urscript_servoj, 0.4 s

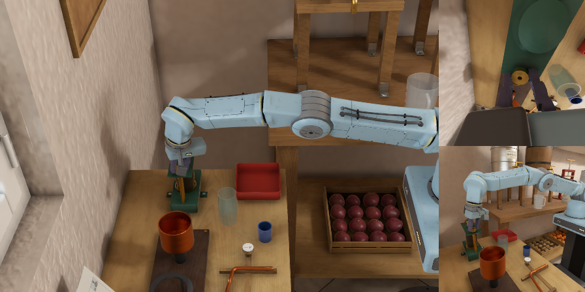R joints -3 73 -23 29 -4 81 34, 821 -34 170, 20 -7 -98, -88 -45 -14, 26. Torso joints 583. Camera 545 1181 1224, 10 -78 -62, -100 -7 -6
servoj([-0.0586, 1.2744, -0.3930, 0.5060, -0.0725, 1.4083, 0.5930])
rq_move(163)
set_torso([0.583])

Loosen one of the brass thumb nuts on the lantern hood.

servoj([-0.0266, 1.2557, -0.2488, 0.5271, -0.1829, 1.4318, -0.1929])
rq_move(194)
